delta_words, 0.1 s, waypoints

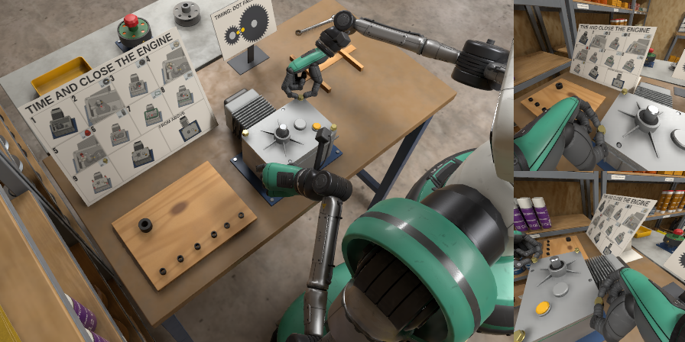R 120 921 754, -1 82 -58, -100 1 4, 3, tips 17 33 106, 19 60 108, 6 44 71, -10 40 63, -21 39 57. L 54 923 540, 2 82 58, 100 0 -3, 2, tips 17 -34 105, 18 -60 108, 7 -44 70, -10 -40 62, -21 -40 56. Base. Camera 1926, 0 87 50, 100 0 0

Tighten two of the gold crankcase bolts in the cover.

R right 1 down 1 cw 31 close 3t502518489i503481488m500500497r500500496l500500497 L right 1 down 1 away 1 cw 31 close 2t503483491i504520487m500500496r500499496l500500499 B500500500
